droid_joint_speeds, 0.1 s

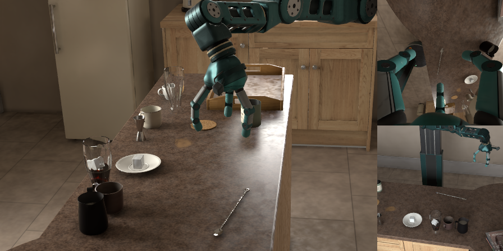R joints -54 93 7 35 -101 94, 390 512 372, 8 -7 -99, 84 -53 10, 105, tips 0 -64 153, 51 29 153, -51 29 153. Torso joints 816. Camera 191 1840 902, 19 -91 -37, -98 -19 -5

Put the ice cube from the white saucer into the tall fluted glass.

[0.18, -0.66, 1.47, -0.02, -0.41, 0.74, 0.41, 0.000, 0.020, 0.000, -0.035, -0.025, 0.000, 0.035, -0.025, 0.000, -0.028]
